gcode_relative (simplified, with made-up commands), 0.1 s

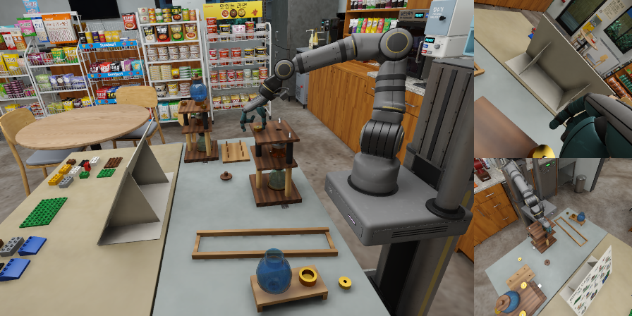R 417 -175 266, 0 0 -100, 100 -8 0, 37, tips 6 3 103, 13 68 105, 5 36 62. Base. Camera 549 712 615, -7 -89 -46, -99 11 -5

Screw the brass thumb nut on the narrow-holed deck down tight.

G91 G1 X-2.8 Y2.4 Z-0.2 A0.0 B0.0 C0.0 S32.6
M100 (thumb) 1.6 1.5 0.2
